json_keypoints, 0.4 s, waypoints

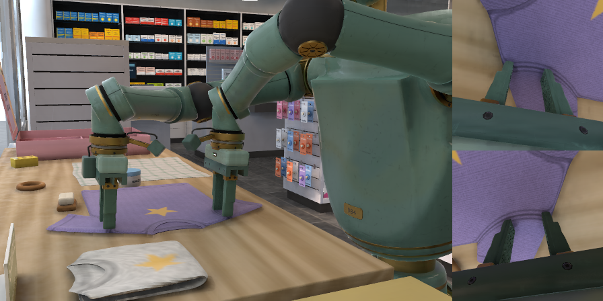R 658 -71 20, 6 0 -100, 2 100 0, 38. L 433 -65 18, 6 0 -100, 1 -100 0, 38. Base. Camera 781 738 267, -40 -90 -15, -91 40 1
{"right": {"points": [651.1, -70.9, 140.0, 658.0, -100.0, 20.2, 658.9, -42.2, 20.2]}, "left": {"points": [425.6, -64.9, 137.7, 433.4, -94.6, 18.1, 432.9, -36.3, 17.8]}, "base": [0.0, 0.0, 0.000]}

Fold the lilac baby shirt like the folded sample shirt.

{"right": {"points": [651.1, -70.5, 133.0, 658.1, -99.5, 13.2, 659.0, -41.7, 13.2]}, "left": {"points": [425.5, -64.4, 131.7, 433.5, -94.2, 12.2, 432.9, -35.9, 11.8]}, "base": [0.1, 0.0, 0.000]}
